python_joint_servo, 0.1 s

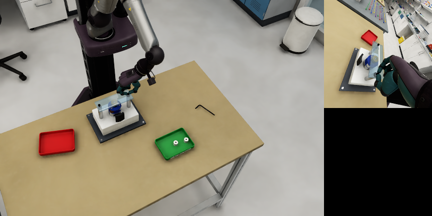R joints -20 30 -13 93 -27 75 125, 504 -25 152, 0 1 -100, -26 -96 -1, 0, tips 16 40 105, 19 59 108, 6 44 63, -10 41 57, -21 41 51. Torso joints 671. Base. Camera 1347 -325 1255, -52 29 -80, 43 90 5
arm.servo_j([-0.355, 0.526, -0.230, 1.629, -0.479, 1.305, 2.177])
arm.gripper.move(0.000)
arm.move_thumb(0.016, 0.040, 0.105)
arm.move_index(0.019, 0.059, 0.108)
arm.move_middle(0.006, 0.044, 0.063)
arm.move_ring(-0.010, 0.041, 0.057)
arm.move_little(-0.021, 0.041, 0.051)
torso.move(0.671)
base.move(0.000, 0.000, 0.000)

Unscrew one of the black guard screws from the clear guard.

arm.servo_j([-0.334, 0.347, -0.185, 1.893, -0.754, 0.883, 1.807])
arm.gripper.move(0.001)
arm.move_thumb(0.019, 0.046, 0.102)
arm.move_index(0.020, 0.051, 0.103)
arm.move_ring(-0.010, 0.042, 0.056)
